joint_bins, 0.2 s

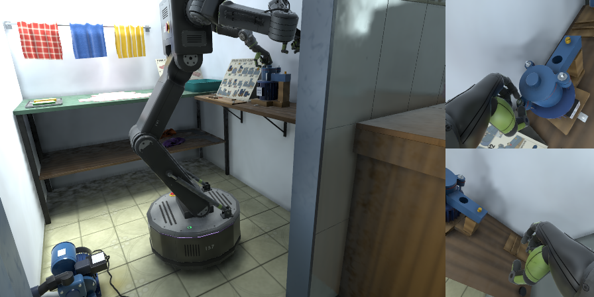R joints 63 50 -53 123 52 -90 52, 473 -184 1036, 0 0 -100, 99 14 0, 23, tips 17 21 106, 17 73 107, 6 44 74, -10 40 66, -21 39 60. L joints 97 48 -110 108 60 -50 55, 526 164 965, 0 1 -100, -95 32 1, 8, tips 19 -31 106, 18 -63 107, 6 -44 65, -10 -41 58, -22 -40 53. Torso joints 456. Base. Camera -329 -1296 1027, 35 88 -32, 93 -38 -3

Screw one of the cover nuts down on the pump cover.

128 128 128 128 128 128 128 63 128 128 128 128 128 128 128 128 128 128 128 128 128 128 128 122 112 136 134 105 72 211 22 128 128 128 128 128 128 128 128 128 128 128 128 128 128 128 128 128 128 128
